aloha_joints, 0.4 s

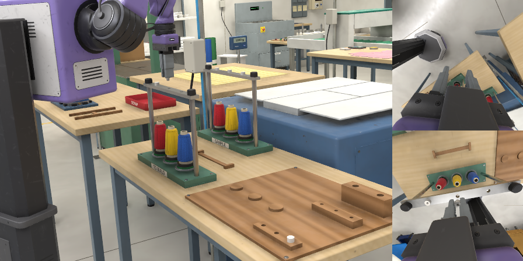R joints 152 -10 24 103 11 -56 69, 459 -56 312, -1 0 -100, -42 -91 1, 14. L joints 116 89 80 131 56 127 -76, 360 330 361, 0 0 -100, 97 26 0, 41. Torso joints 838. Base. Camera -784 -1088 534, 77 58 -25, 59 -81 -6
[2.025, 1.551, 1.398, 2.295, 0.984, 2.213, -1.333, 0.44, 2.659, -0.178, 0.427, 1.798, 0.199, -0.985, 1.201, 0.15, 0.838, 0.000, 0.000, 0.000]

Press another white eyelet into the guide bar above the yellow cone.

[2.025, 1.550, 1.398, 2.294, 0.984, 2.212, -1.333, 0.44, 2.628, -0.191, 0.417, 1.802, 0.185, -0.941, 1.187, 0.00, 0.838, 0.000, 0.000, 0.000]
